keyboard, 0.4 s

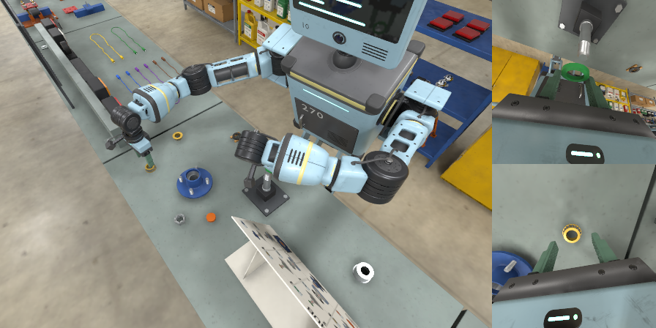R -394 822 646, 0 100 -2, -75 1 66, 65. L 88 683 518, 36 84 40, -75 1 66, 48. Base. Camera 882, 0 80 60, 100 0 0

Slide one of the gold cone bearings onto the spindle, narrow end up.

L> a9 f12 w3 x3
